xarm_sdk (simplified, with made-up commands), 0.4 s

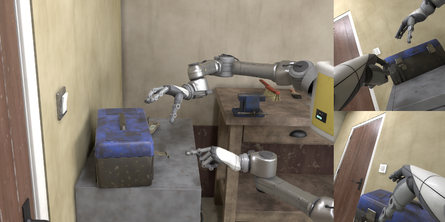R 734 -198 240, 62 51 -60, 71 -3 70, 104, tips 9 -10 133, 25 112 135, 7 113 135, -11 113 131. L 645 -36 69, 65 -44 -61, -64 10 -76, 0, tips 27 -85 102, 30 -114 134, 5 -44 71, -11 -40 64. Camera 1189 1173 724, -31 -90 -32, -95 32 2
right.set_servo_cartesian([733.8, -197.6, 239.9, 130.6, -22.4, 111.5])
right.set_gripper_position(850)
right.move_thumb(8.8, -10.0, 133.1)
right.move_index(24.9, 112.3, 134.9)
right.move_middle(6.5, 112.7, 135.3)
right.move_ring(-11.4, 113.1, 131.3)
left.set_servo_cartesian([645.2, -36.2, 69.2, -129.0, -12.6, -113.9])
left.set_gripper_position(0)
left.move_thumb(27.1, -85.2, 102.4)
left.move_index(30.1, -114.4, 134.1)
left.move_middle(5.5, -43.9, 70.7)
left.move_ring(-10.8, -40.4, 63.7)

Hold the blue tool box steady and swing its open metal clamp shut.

right.set_servo_cartesian([763.8, -182.6, 193.5, 133.2, -8.2, 120.4])
left.set_servo_cartesian([652.7, -76.5, 24.0, -128.9, -3.2, -115.2])
left.move_thumb(27.2, -85.6, 101.9)
left.move_index(30.5, -118.2, 131.7)
left.move_middle(5.6, -43.7, 69.5)
left.move_ring(-10.8, -40.6, 62.8)
